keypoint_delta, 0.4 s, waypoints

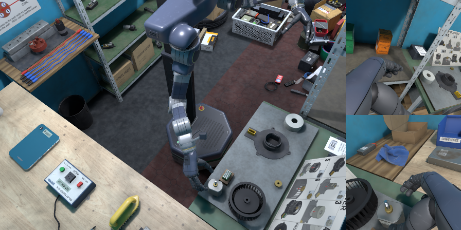R 32 1050 399, 61 74 -28, -42 0 -91, 65, tips 15 7 125, 24 87 126, 6 87 126, -10 40 66, -22 39 60. L 501 905 1046, -50 57 -65, -79 0 61, 96, tips 15 12 123, 21 -106 124, 4 -106 125, -13 -107 122, -28 -104 102. Base. Camera 2060, -8 82 57, 99 10 0

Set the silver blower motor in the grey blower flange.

R521533491495498487506499512t500507500i500495500m500495500l500500500 L500500500 B500500500
